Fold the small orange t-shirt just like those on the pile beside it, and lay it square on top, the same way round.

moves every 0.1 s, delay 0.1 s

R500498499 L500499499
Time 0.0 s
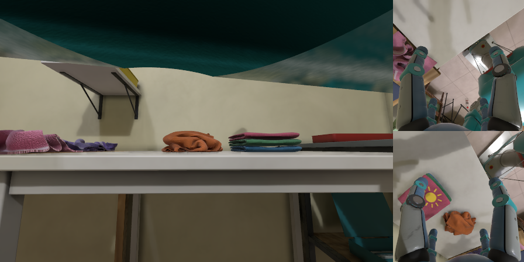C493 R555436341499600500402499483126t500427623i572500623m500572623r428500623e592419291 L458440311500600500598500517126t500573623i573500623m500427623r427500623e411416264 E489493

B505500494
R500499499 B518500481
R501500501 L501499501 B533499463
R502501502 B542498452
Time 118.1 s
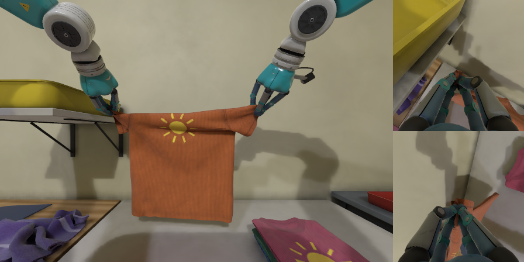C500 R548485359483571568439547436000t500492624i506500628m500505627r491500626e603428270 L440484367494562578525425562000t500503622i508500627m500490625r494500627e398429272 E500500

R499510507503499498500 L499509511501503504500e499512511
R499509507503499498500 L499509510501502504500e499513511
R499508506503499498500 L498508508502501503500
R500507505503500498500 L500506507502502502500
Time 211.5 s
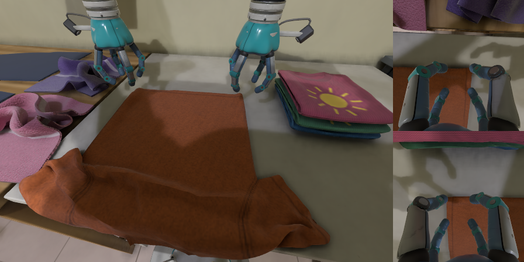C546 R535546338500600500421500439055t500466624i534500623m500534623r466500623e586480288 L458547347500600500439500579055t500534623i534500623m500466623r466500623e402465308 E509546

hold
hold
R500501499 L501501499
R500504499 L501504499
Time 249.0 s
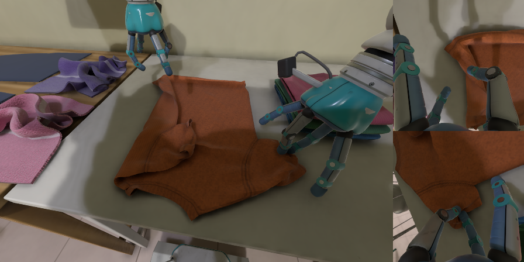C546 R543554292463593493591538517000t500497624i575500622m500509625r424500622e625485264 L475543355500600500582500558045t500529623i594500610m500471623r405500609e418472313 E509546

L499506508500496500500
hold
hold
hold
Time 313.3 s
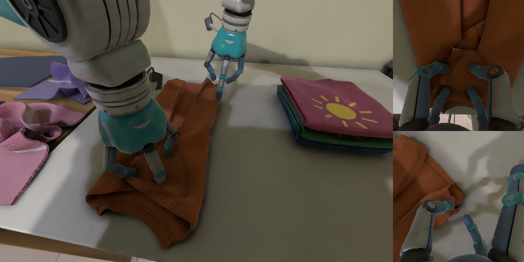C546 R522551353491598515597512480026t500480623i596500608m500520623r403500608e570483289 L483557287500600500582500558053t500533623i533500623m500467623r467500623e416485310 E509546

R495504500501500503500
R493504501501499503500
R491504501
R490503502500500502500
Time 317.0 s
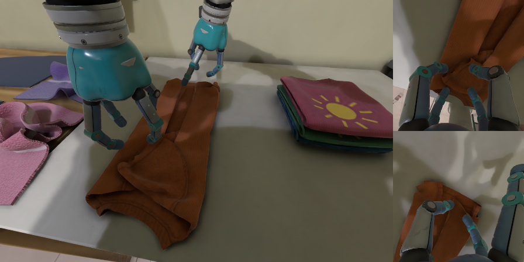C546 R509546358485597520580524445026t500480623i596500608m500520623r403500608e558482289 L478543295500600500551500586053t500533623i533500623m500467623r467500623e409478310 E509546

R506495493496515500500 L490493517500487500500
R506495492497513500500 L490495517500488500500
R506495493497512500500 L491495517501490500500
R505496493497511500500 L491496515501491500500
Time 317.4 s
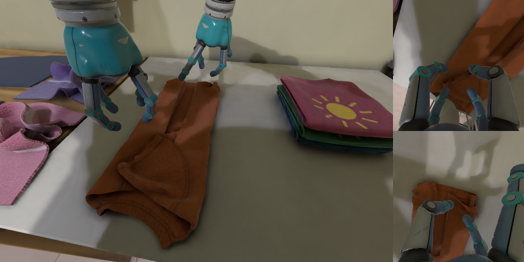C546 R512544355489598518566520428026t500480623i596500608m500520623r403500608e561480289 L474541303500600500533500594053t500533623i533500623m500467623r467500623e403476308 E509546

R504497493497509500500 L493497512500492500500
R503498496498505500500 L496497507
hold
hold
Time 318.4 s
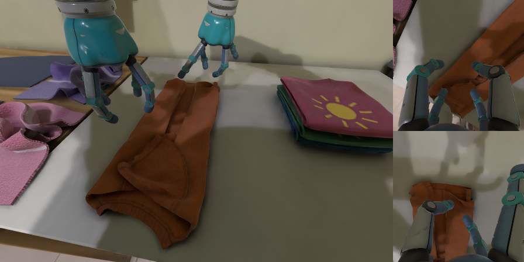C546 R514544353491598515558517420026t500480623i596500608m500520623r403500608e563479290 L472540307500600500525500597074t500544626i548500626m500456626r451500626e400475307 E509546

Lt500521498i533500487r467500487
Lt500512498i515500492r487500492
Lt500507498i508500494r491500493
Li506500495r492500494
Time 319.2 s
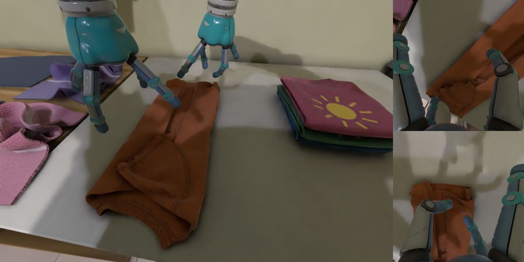C546 R514544353492598515555517418031t500478623i596500608m500522623r403500608e563479290 L472540309500600500522500597115t500565624i596500608m500436624r404500608e400475307 E509546

R502498497499509500500 L499499510501493500500t500493500m500510500
R502499497499510501500 L499499511501492500500t500495500m500511500
R502499497499511501500 L500499512500492500500t500495500m500510500e501497501
R502499497498512500500 L501498512500492500500t500494500m500510500
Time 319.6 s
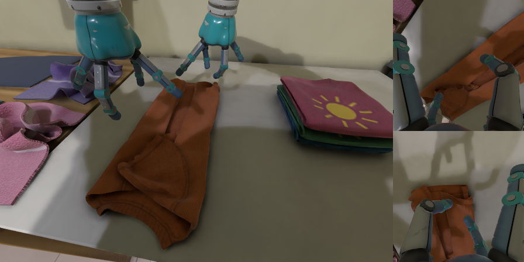C546 R515544352493599515542516411032t500477623i596500608m500523623r403500608e564479290 L472540314500600500511500599094t500555624i596500608m500448624r404500608e400475307 E509546

R502498497498512500500 L501498512500491500500t500493500m500511500
R502498497498512501500 L500499513500490500500t500492500m500511500
R503498498499513501500 L500499514500490500500t500492500m500512500
R503499497499514500500 L501499514501490500500t500493500m500512500
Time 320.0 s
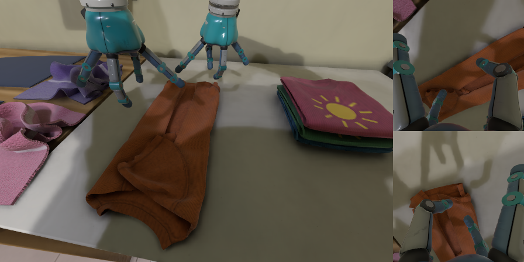C546 R516544351495599513524514404032t500477623i596500608m500523623r403500608e565479290 L472540320500600500497500600073t500547624i596500608m500460624r404500608e402474308 E509546

R502499497498514500500 L501499514501490500500t500492500m500513500
R501498497498515501500 L501499514500490500500t500488499m500512499
R501498497498515501500 L501499514500489500500t500488499m500507499
R502498497498515501500 L501499515501488500500t500487500m500505500
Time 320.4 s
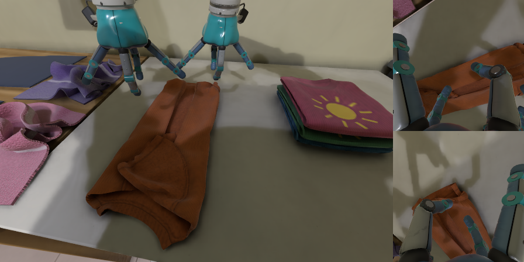C546 R516544350497599511502511401032t500477623i596500608m500523623r403500608e565479290 L473541326499600500481500598048t500535623i596500608m500474623r404500608e403475308 E509546

R502498497498516501500 L501499515501488499500t500495500m500502499
R502499498498516500500 L502499514500488499500t500495498i498500502m500512496r501500501
R502499498498516500500 L502499514500488500500t500497500i501500500m500501500r500500499
R501498498498517501500 L502499515500488500500t500495499i500500501m500506498r501500500
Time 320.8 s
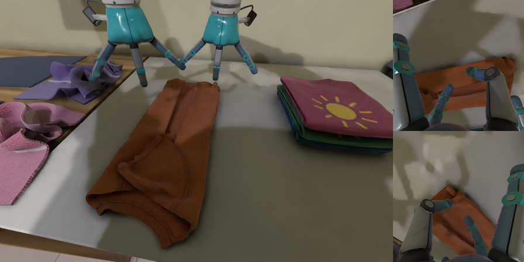C546 R517544349498600509478508403032t500477623i596500608m500523623r403500608e564479290 L474541333500600500464500593032t500526622i596500609m500481621r404500609e406475309 E509546

R501498498498517501500 L502499514501488500500t500487496i497500503m500514493r502500502
R501499498498517500500 L502499514501488500500t500500501i500500499m500499500r498500498
R501498498498517500500 L502499514500488500500t500502502i501500499m500493503r498500498
R500498498498516501500 L502499514500488500500m500489505r497500497
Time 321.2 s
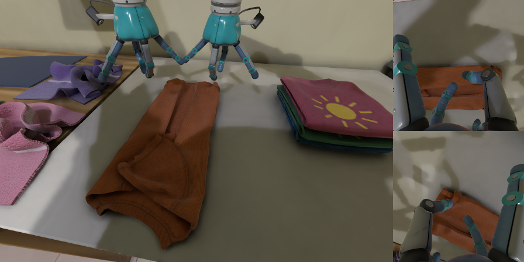C546 R518544349499600506453505412032t500477623i596500608m500523623r403500608e563479290 L475541340500600500447500585020t500520622i594500610m500487619r407500611e409476310 E509546

R500499498498516501500 L502499513501488500500r497500497
R500499499499517500500 L502500513501488500500
R500499499499518500500 L503500514500488500500
R500499499499518500500 L505501514500488500500
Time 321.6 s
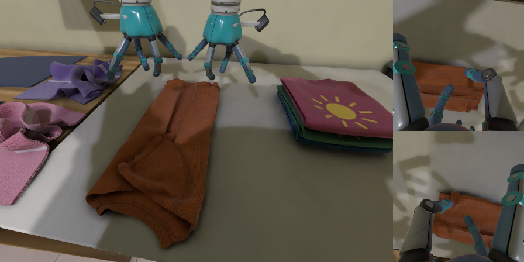C546 R518544349500600504432502427032t500477623i596500608m500523623r403500608e562479290 L476542346500600500432500573031t500523623i596500608m500478623r407500612e412477311 E509546

R500500499499518500500 L506502514501489500500
R500501499499518500500 L507503512501489500500
R500501498499517500500 L506504511500489500500
R500501499499517500500 L506505510500489500500
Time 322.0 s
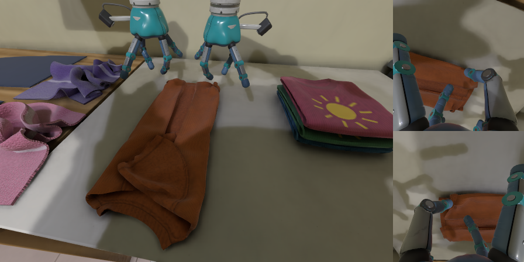C546 R518545348500600502414501448032t500477623i596500608m500523623r403500608e560480289 L479543352500600500420500560031t500523623i596500608m500478623r407500612e418478312 E509546

R500502499499516500500 L505504508501490500500
R500502499500515500500 L503504505501491500500
R500502499500514500500 L502504502500492500500
R500503499500512500500 L501505500500493500500
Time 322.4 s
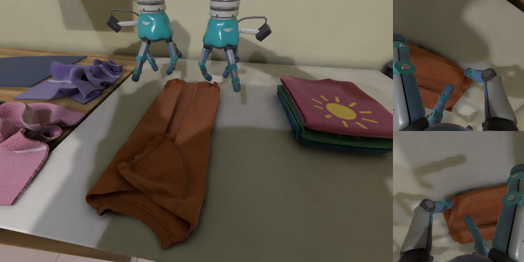C546 R518546348500600501405501470032t500477623i596500608m500523623r403500608e558480289 L481546356500600500412500548031t500523623i596500608m500478623r407500612e423480312 E509546

R499503499500509500500 L500506499500495500500
R500504499500508500500 L500506499500496500500
R500505499500508500500 L500506499500497500500
R500505499500507500500 L500506499500497500500
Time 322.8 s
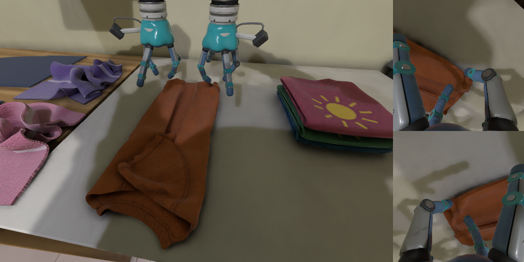C546 R518548348500600500401500484032t500477623i596500608m500523623r403500608e557482289 L481549356500600500409500541031t500523623i596500608m500478623r407500612e424482312 E509546

R500505499500506500500 L500506499501497500500
R500505499500506500500 L500505499501497500500
R500504499500505500500 L500505499500498500500
R500502499500503500500
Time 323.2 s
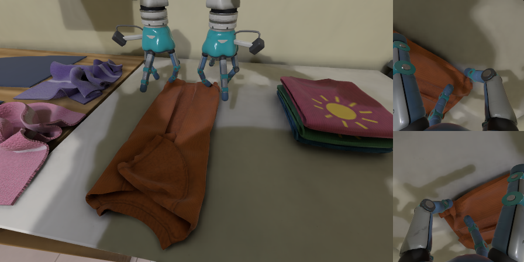C546 R518551348500600500400500494032t500477623i596500608m500523623r403500608e556483288 L481552356500600500407500537031t500523623i596500608m500478623r407500612e424483312 E509546

L499500499500499500500
hold
hold
R500500500 L500500500
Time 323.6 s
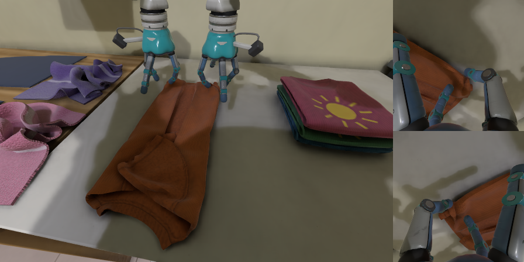C546 R518552348500600500400500496032t500477623i596500608m500523623r403500608e555484288 L481553356500600500407500536031t500523623i596500608m500478623r407500612e425484312 E509546

R500502500 L501502500
R500505499 L501505500
R500506499 L501506500500501500500
R500506500 L501506500
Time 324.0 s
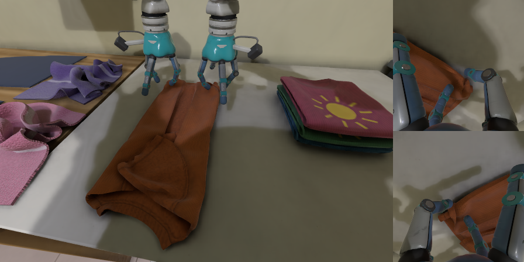C546 R518554348500600500400500496032t500477623i596500608m500523623r403500608e554484287 L481555356500600500407500536031t500523623i596500608m500478623r407500612e425485312 E509546

R500505500 L501505500
R499504499 L501504500
R500504499 L501503500
R500502500
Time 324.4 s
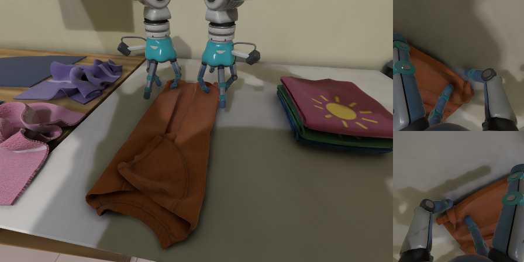C546 R518557349500600500400500496032t500477623i596500608m500523623r403500608e551486286 L481558356500600500407500537031t500523623i596500608m500478623r407500612e427486311 E509546

hold
L500499499
hold
Rm500500501
hold
Rt500504500m500496500 Lt500494500m500505500
Rm500495500
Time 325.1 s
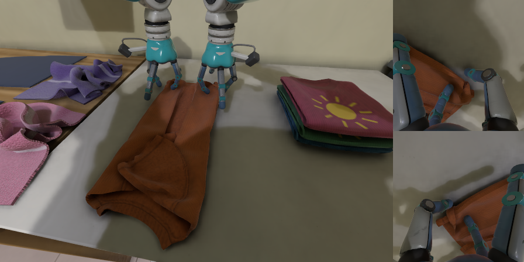C546 R518557349500600500400500496032t500477623i596500608m500522623r403500608e549486286 L482558356500600500407500537031t500523623i596500608m500478623r407500612e427487311 E509546

Rt500504500m500495500 Lt500494500m500505500
Rt500504500m500495500 Lt500494500m500505500
R500499499t500504500m500495500 Lt500494500m500505500
R500500499t500504500m500495500 Lt500494500m500506500
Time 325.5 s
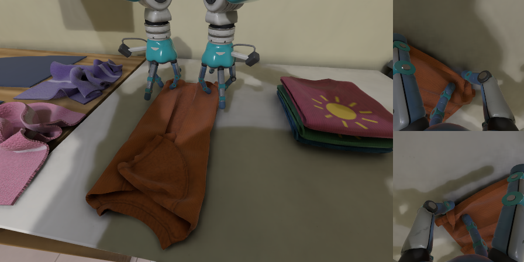C546 R518557349500600500400500496022t500482623i596500608m500518623r403500608e549486286 L482558356500600500407500537019t500516624i596500608m500483623r407500612e427487311 E509546

R500501499t500504500m500494500 L500499499t500494500m500506500
R500502499t500504500m500494499 L500500499t500494500m500506500
Rt500504500m500494499 L500501499t500494499m500506499
Rt500505500m500495500 L500502500t500494499m500507499
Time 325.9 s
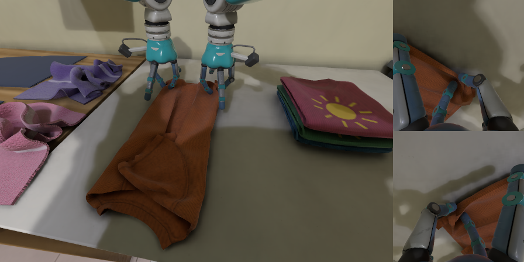C546 R518558349500600500400500496012t500487623i596500608m500512623r403500608e548487285 L482558356500600500407500537006t500508624i596500608m500489624r407500612e427487311 E509546

Rt500505500m500495500 L499502500t500494499m500507499
Rt500505500m500501500 Lm500501499
Rt500506500m500501500 Lt500495497m500507496r497500497
Rt500506499 Lt500491495i496500503m500513493r499500499
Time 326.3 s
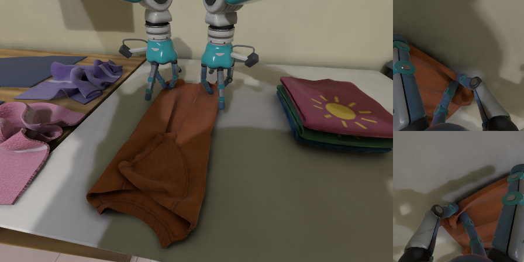C546 R518558349500600500400500496006t500491624i596500608m500510624r403500608e548487286 L482558357501600500407500537001t500505625i596500608m500491625r407500611e428487311 E509546

Rt500507499 Lt500490494i495500504m500517492r502500502
Rt500507499 L499501499i495500504r504500503
Rt500504498m500497499 Li495500504r505500504
Rt500507496i498500502m500490496r502500501 L499502500i495500504
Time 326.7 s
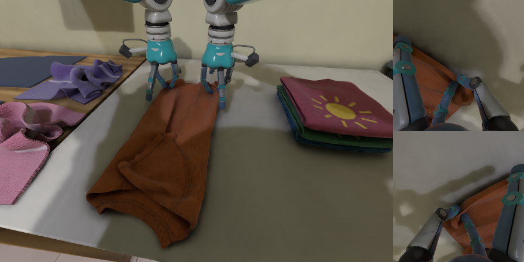C546 R518558349500600500400500496004t500495625i596500608m500512624r403500608e548487286 L482558356501600500407500537001t500505624i592500612m500491624r410500614e427487311 E509546

Rt500511493i495500504m500485492r505500504 Li494500504m500516491r504500503
R500501498m500485493r505500504 Li494500504
Ri495500504r505500504 L499501500i494500504
R500501499i495500504r505500504 Li494500503
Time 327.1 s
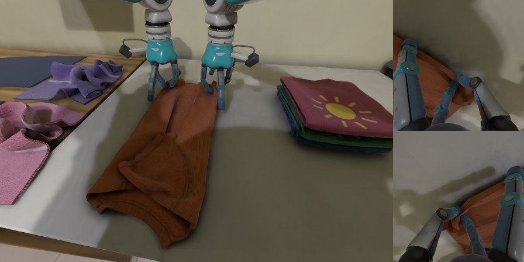C546 R518558349500600500400500496002t500496624i592500612m500511623r407500611e549487286 L482558357501600500407501537000t500505624i586500616m500491624r414500617e428487311 E509546

R500501499i495500504r505500504 Li494500503
Ri494500504r506500504 Li495500503
Ri494500504r506500504 Li495500503
R500502499i494500504r506500504 L499502499i496500502
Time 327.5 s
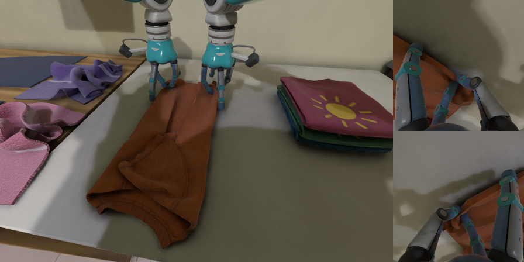C546 R518558349500600500400500496001t500496624i587500616m500510623r413500616e549487286 L482558357500600500407500537000t500505624i579500620m500491624r415500618e428487311 E509546

Ri494500503r506500503 Li498500501
R500501499r505500503 Li499500500
Rr504500502 L499501500
Ri496500502r504500502
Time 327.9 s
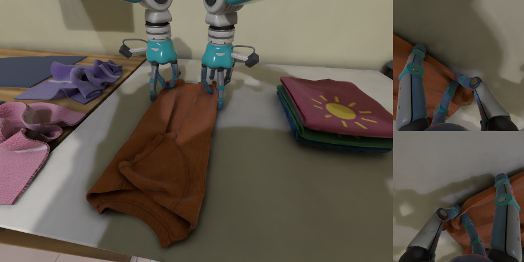C546 R518558349500600500400500496001t500496624i579500620m500510623r420500620e548487286 L482558356500600500407500537000t500505624i576500622m500491624r415500618e428487311 E509546

Ri496500502r502500501 L499502500
Rr502500501
Rr502500501
hold
Rr501500500 L499501499
hold
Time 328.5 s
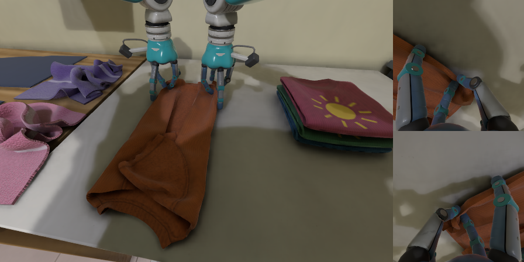C546 R518558349500600500400500496001t500496624i576500622m500510623r424500622e548487286 L482558357500600500407500537000t500505624i576500622m500491624r415500618e428487311 E509546

hold
L499502500
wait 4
Rt500516489i502500499m500479487r498500499 Lt500484490i502500499m500523485r499500499
Rt500523483m500470478 Lt500477483m500532475
Rt500524482i501500499m500469476r499500500 Lt500476482i501500500m500534473
Rr501500500 Lr499500499
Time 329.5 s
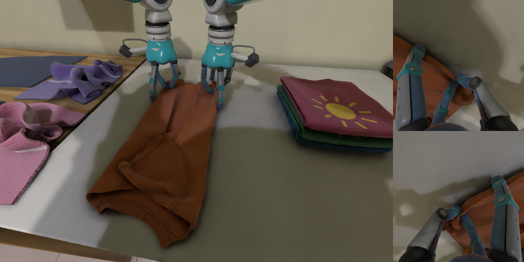C546 R518558349500600500400500496001t500496624i577500621m500510623r423500621e548487286 L482559357500600500407500537000t500505624i577500621m500491624r416500618e428487311 E509546

Ri499500501 Li499500501
Li498500501
hold
Rr500500501 Li499500500
R500501499500499501500 L499501499
R500497499500498502500 L498497499500503499500
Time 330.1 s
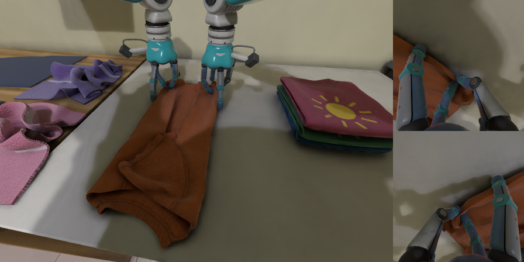C546 R518558349500600500400500496001t500496624i576500622m500510623r424500621e548487286 L482559357501600500407500537000t500505624i576500622m500491624r419500620e428487311 E509546

R501492498501497504500 L498492499500506497500
R501488497501496505500 L499488498499508495500
R501485497501495506500i500500499 L500485497499510494500
R500485496501494506500r500500499 L499485497500511494500
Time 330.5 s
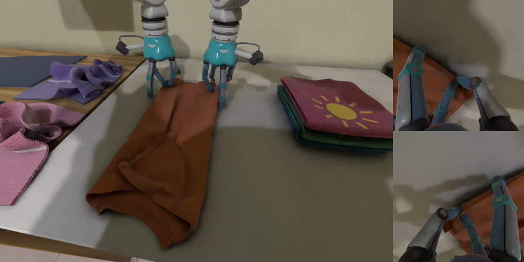C546 R518555348495600501400495492001t500496624i576500622m500510623r424500622e558486288 L481556356504600499410504544000t500505624i576500622m500491624r419500620e424486311 E509546

R500486496502493507500 L498487497501511493500
R500488497502493507500 L499488497500511493500
R500489496501494506500 L499489496500510494500
R500490496501495505500i499500501 L499491496501508495500
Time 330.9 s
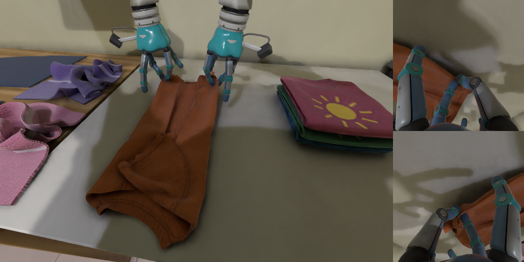C546 R518550347485599503403486482001t500496624i576500621m500510623r425500622e569484289 L481550355514599498420513558000t500504624i576500622m500491624r419500620e418484311 E509546

R500493497501496504500r500500501 L500493497501507496500
R500496498 L500495498500504497500
hold
Rr501500500 L499499499
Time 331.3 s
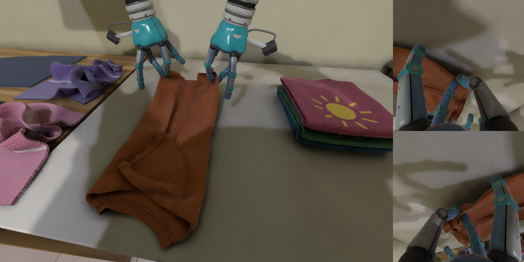C546 R518547346479598503405481476001t500496624i575500622m500510623r424500622e574484289 L481548354520598497427517566000t500504624i576500622m500491624r419500620e415484310 E509546

hold
hold
hold
R500496498502497501500 L500496498502501500500
R500493497503494502500 L500494497505502500500
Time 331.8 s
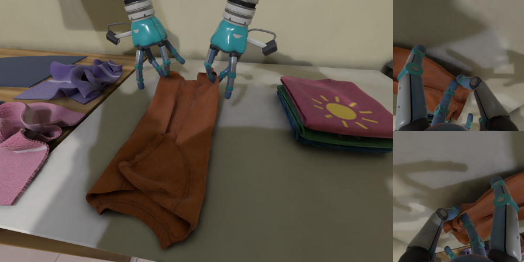C546 R518547346479598503405481476001t500496624i575500622m500510623r425500622e574484289 L481548354520598497427518566000t500504624i576500622m500491624r419500620e415484310 E509546

R500492496503493503500 L499492496507502500500
R499491495504492504500 L498491495507502500500
R500490495504492504500 L498491495507503500500
R500490494504491504500 L499491494508503500500
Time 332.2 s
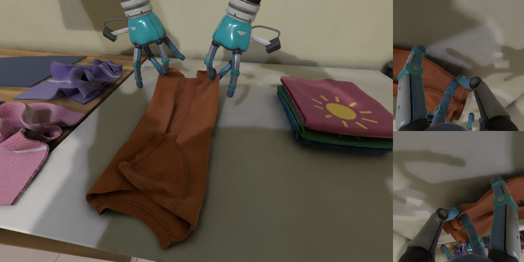C546 R518544345475597506409478465000t500496624i575500622m500510623r425500622e579484288 L481545353521598505429512569000t500504624i576500622m500491624r419500620e411482309 E509546

R499490493505490504500 L499490493508503499500
R500489493505490504500 L499489493509503499500
R500489493505489504500 L498489492510503499500
R499489492505488504500 L498489491509504500500
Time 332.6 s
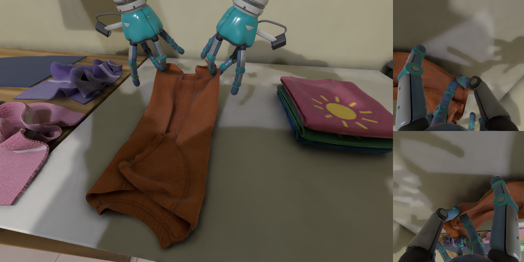C546 R517540343468595509416476451000t500496624i575500622m500510623r425500622e585483287 L480541351522596516432503573000t500504624i576500622m500491624r419500620e405480308 E509546

R499489491506488504500 L498489491507504500500
R499489490507488504500 L498489491506505500500
R499489490507488504500 L498489490505506500500
R499489489507487503500 L498489489504505500500
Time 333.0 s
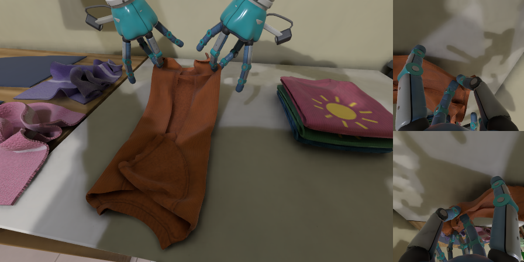C546 R517536339461592511428477435000t500496624i575500622m500510623r425500622e592483286 L479537347524594526437495577000t500504624i576500622m500491624r419500620e400478306 E509546

R499490488507487503500 L498489489504505500500
R499490488507488503500 L497490488504506500500
R498490487507488503500 L497490488504506500500
R498491487507487503500 L497491488504506500500
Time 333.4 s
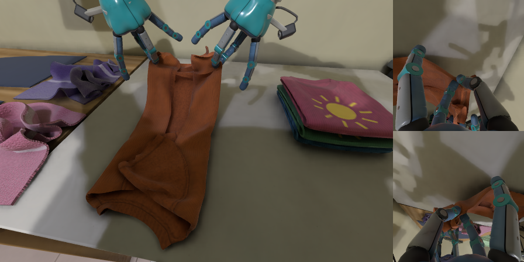C546 R516532335455588513443482420000t500496624i575500622m500510623r425500622e597483284 L478533343527592530444490582000t500504624i576500622m500491624r419500620e395476304 E509546

R499492488507488502500 L498492488503506500500
R499492489507489502500 L498493488503507499500
R498492489507489501500 L498493488503507499500
R498493489507489501500 L497493489503507499500
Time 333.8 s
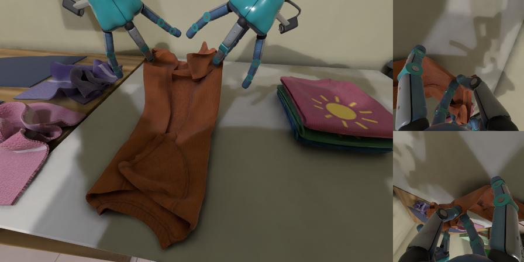C546 R515529330450585513459490409000t500497624i575500622m500510623r425500622e602484282 L477530338530590532452486586000t500504624i576500622m500491624r419500620e391474302 E509546

R498494489507490501500 L498494489503507499500
R498495489507491501500 L498495490502506500500
R498495490506492501500 L498495491502505500500
R499495491505492501500 L498495491502505499500
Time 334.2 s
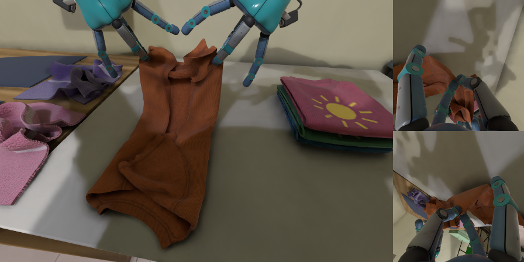C546 R514527325447583515473500404000t500497624i575500622m500510623r425500622e605484280 L476528333534588532460482590000t500504624i576500622m500491624r419500620e388473300 E509546

R499496492505493500500 L498496491502505499500
R499496493504494500500 L499496493502504500500
R499497495 L500497496
R500499498501499500500 L500498498500501500500
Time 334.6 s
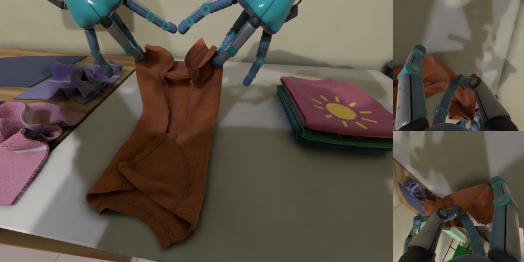C546 R514525322445582515484507402000t500497624i575500622m500510623r425500622e607484279 L476526330537587533467480592000t500504624i576500622m500491624r419500620e385472298 E509546

R500499499
hold
hold
hold
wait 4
